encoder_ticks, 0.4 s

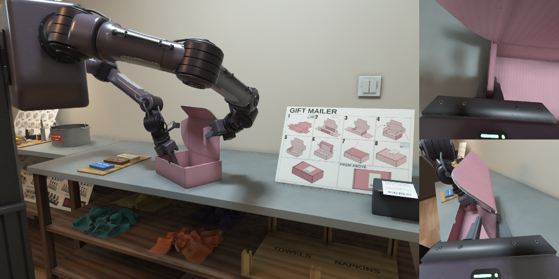R joints 69 49 -89 77 -34 43 43, 567 -109 171, 7 90 -44, 100 -7 0, 34. L joints 80 28 -116 93 -46 -33 -33, 522 95 23, 42 -2 -91, -4 -100 0, 9. Torso joints 846. Base. Camera -149 -1012 378, 60 78 -19, 79 -62 -2
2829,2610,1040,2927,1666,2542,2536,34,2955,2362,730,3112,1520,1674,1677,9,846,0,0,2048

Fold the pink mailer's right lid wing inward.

2922,2748,980,3061,1587,2500,2526,31,2945,2364,710,3115,1566,1638,1662,5,845,0,0,2048
